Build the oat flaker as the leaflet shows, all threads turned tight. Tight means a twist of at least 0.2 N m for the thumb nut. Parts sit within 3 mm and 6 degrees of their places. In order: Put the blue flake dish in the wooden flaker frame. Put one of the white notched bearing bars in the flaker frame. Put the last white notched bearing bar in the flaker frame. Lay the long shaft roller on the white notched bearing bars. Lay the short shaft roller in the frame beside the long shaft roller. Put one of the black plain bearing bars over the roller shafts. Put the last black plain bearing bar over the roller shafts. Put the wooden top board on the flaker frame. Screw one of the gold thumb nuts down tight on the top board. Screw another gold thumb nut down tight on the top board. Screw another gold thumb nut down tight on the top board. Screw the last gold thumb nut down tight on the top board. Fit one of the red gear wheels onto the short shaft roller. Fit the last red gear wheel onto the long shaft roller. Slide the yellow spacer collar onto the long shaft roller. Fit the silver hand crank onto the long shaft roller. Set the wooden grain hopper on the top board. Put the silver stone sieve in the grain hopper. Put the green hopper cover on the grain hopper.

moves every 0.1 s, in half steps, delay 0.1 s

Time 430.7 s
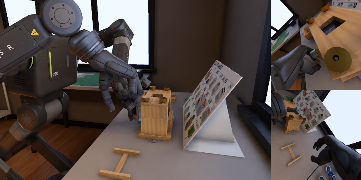C516 R489543350500600500596500530027t515526625i524568626m506568625r490540566l479539560e400530323 L494585427504600499475500403017t515469624i523437625m506437625r490458556l478459551e482497469

hold
hold
Lt500491498i500504499m500504499
Lt500497500i500501500m500501500
Lt500501500i500499500m500499500
Lt500501500i500499500m500499500
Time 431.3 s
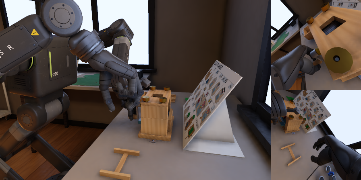C516 R489543350500600500595500530027t515526625i524568626m506568625r490540566l479539560e400530323 L494585427504600499475500403018t515470625i524436625m507437626r490457556l478458550e482497469

Lt500502500i500498500m500498500
Lt500502500i500497500m500498500
Lt500505500i500494500m500494500r500501501l500501501
Lt500507500i500494500m500493500r500501502l501503503
Lr500502506l500501504
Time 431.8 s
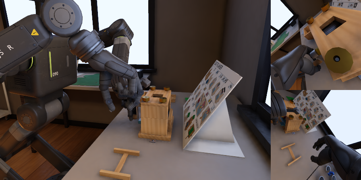C516 R489543350500600500595500530027t515526625i524568626m506568625r490540566l479539560e400530323 L494585427504600499475500403027t515474625i524431625m507432626r490458556l478459551e482497469

Lr500501504l501502504
Li500499500l501501505
Lr500500502
L499496502l500500503
L495484504r500500502l500500502
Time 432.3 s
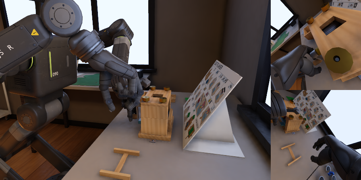C516 R489543350500600500595500530027t515526625i524568626m506568625r490540566l479539560e400530323 L494585427504600499475500403036t515479625i524428625m507428626r490459562l479461557e482497469

L492472504r500500502e493478500
Re502504501 L489464505r500500502e490470500
L489466505r500500502e490474498
L491480503r500500502
hold
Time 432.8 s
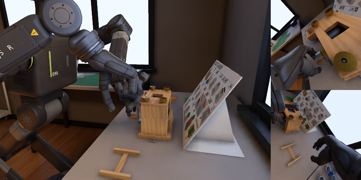C516 R488543350500600500596500530027t515526625i524568626m506568625r490540566l479539560e400531323 L492578427504600499475500403036t515479625i524428625m507428626r490459565l478461559e480491470

hold
hold
L497486515500502500500t500494500i500505500m500506500
L496474531500506500500
L497456557502516501500t500494500i500505500e521474558
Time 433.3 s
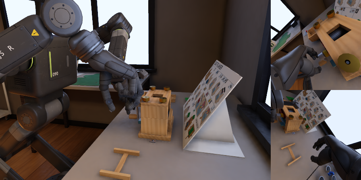C516 R489543350500600500595500530027t515526625i524568626m506568625r490540566l479539560e400531323 L491576430504600499473500404028t515475625i524432625m507432626r490459566l478461559e481488472

L503448577502526501500t500496499m500502499e536480593
L518448593502532501500t501492498i499504499m500504498r500500498l501499498e532472612
L534456602502538501500t500500499i500501500m500501500r500501500l501500500
L549466602502540501500t500502500
L559474597502540501500r500500501
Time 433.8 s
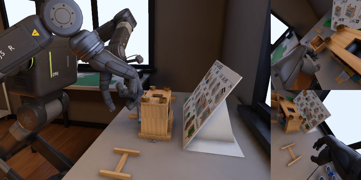C516 R489543350500600500595500530027t515526625i524568626m506568625r490540566l479539560e400531323 L498564453503600499446500416020t515471623i524435625m507435625r490460565l479461559e487480501

L573482592502538501500t500502501m500499500l500500501
L581490587502538501500
L587500582503540502500e490506605
L588510573503542502500e493526602
L587522565502540501500e499552597
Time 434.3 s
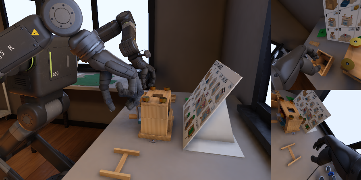C516 R489543350500600500595500530027t515526625i524568626m506568625r490540566l479539560e400531323 L519563474500600500420500440023t515473624i524435625m507434625r490460566l479461560e485482530

L578534556500534500500e504572583
L558536540500524500500e502554553
L536530525500514500500e503536524
L516516511
hold
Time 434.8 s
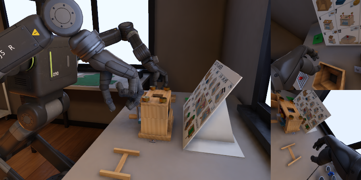C516 R489543350500600500595500530027t515526625i524568626m506568625r490540566l479539560e400531323 L532571484499600500410499457023t515473624i524435625m507434625r490460566l479461560e486493543

hold
hold
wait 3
L498498499
hold
hold
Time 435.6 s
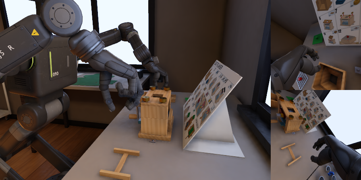C516 R489543350500600500595500530027t515526625i524568626m506568625r490540566l479539560e400531323 L532571483499600500410500457023t515473624i524435625m507434625r490460566l479461560e486493543

hold
L499508502
L498518503499500497500
L498528503
L497532501e509526497
Re500502500 L499534502e509536501
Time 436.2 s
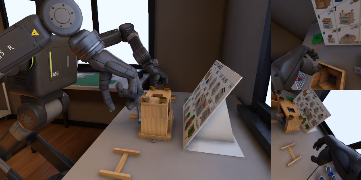C516 R489543350500600500595500530027t515526625i524568626m506568625r490540566l479539560e400531323 L532575483501600500410501457023t515473624i524435625m507434625r490460566l479461560e487497542

L499530502e508534503
L498524503e506522499
L499514502e503510499
L499508502e502504497
hold
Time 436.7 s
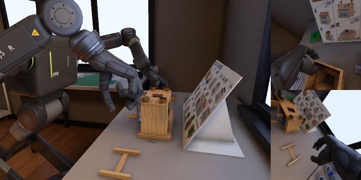C516 R489543350500600500595500530027t515526625i524568626m506568625r490540566l479539560e400531323 L532582483500600500410500457023t515473624i524435625m507434625r490460566l479461560e488502542

hold
hold
hold
Lt500494500i500505500m500505500
hold
Li500505500m500505500
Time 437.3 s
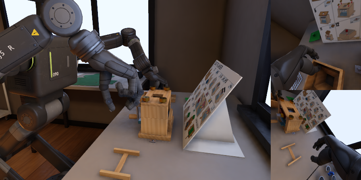C516 R489543350500600500595500530027t515526625i524568626m506568625r490540566l479539560e400531323 L532582483501600500410501457018t515470625i524437625m507436625r490460566l479461560e488502542

Lt500495500i500505500m500505500
Lt500496500i500505500m500505500
Lt500496500i500505500m500505500
Lt500495500i500506500m500505500
Lt500495500i500506500m500505500
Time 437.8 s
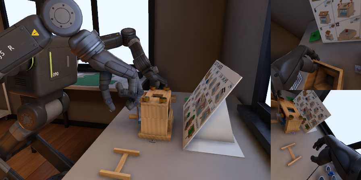C516 R489543350500600500595500530027t515526625i524568626m506568625r490540566l479539560e400531323 L532582483501600500410501457005t515464625i524444626m507444625r490460566l479461560e488502542

Lt500497499i499502499m500501499
Lt501490496i498503497m499504497r500500499l500499499
Lt502484493i498506497m499506496r500500497l501500497
Lt502482493i498507497m499507496
L499490502t502484494i498508497r500500497l501500497
